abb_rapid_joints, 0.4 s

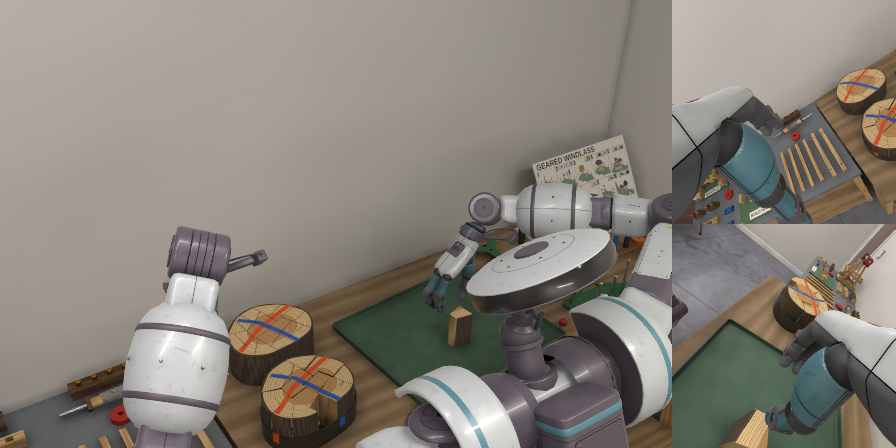R joints 130 67 -109 109 128 -62 -65, 608 -259 174, 1 3 -100, -8 100 3, 61, tips 21 17 153, 29 99 155, 5 99 154. L joints 107 94 -31 122 100 -100 31, 433 476 516, 0 0 -100, -100 0 0, 119, tips 21 14 152, 30 -130 154, 6 -130 154. Torso joints 459. Base. Camera -606 812 1368, 73 -44 -52, -52 -85 -1
T_ROB_R: MoveAbsJ [130.0,66.7,-109.4,108.8,128.0,-62.0,-65.0], vmax, fine, tool0;
T_ROB_R: g_MoveTo 61.0;
T_ROB_R: Set_thumb [21.1,17.3,153.1];
T_ROB_R: Set_index [29.5,98.8,154.8];
T_ROB_R: Set_middle [5.3,98.7,154.5];
T_ROB_L: MoveAbsJ [107.2,93.7,-30.9,122.3,100.0,-100.5,30.9], vmax, fine, tool0;
T_ROB_L: g_MoveTo 119.0;
T_ROB_L: Set_thumb [21.4,13.7,151.9];
T_ROB_L: Set_index [29.9,-129.6,153.6];
T_ROB_L: Set_middle [5.8,-130.1,154.5];
Set_torso [459.4];
Set_base [0.0,0.0,0.0];

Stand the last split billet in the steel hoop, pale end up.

T_ROB_R: MoveAbsJ [129.7,68.5,-109.8,105.1,129.5,-66.8,-71.9], vmax, fine, tool0;
T_ROB_R: g_MoveTo 61.3;
T_ROB_R: Set_thumb [21.3,16.8,153.1];
T_ROB_R: Set_index [29.4,98.9,154.8];
T_ROB_L: MoveAbsJ [107.3,93.7,-30.8,122.2,100.0,-100.7,30.9], vmax, fine, tool0;
Set_torso [458.4];
Set_base [-0.1,0.0,0.0];
